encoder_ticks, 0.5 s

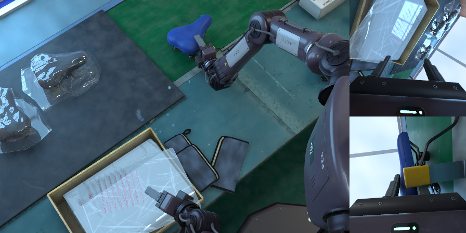R joints 56 48 -134 56 -11 -72 84, 462 -648 72, 47 -87 -14, -5 13 -99, 34. L joints 12 34 -30 119 -42 -44 -14, 504 36 253, 60 -48 -64, 68 -10 72, 75. Torso joints 848. Camera 370 446 1500, 9 -47 -88, -99 -12 -4
2688,2593,520,2690,1919,1226,3004,34,2188,2431,1707,3400,1570,1545,1887,75,848

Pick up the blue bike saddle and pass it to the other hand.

2920,2716,372,2931,1991,1178,2889,23,2272,2454,1643,3387,1546,1572,1708,75,846
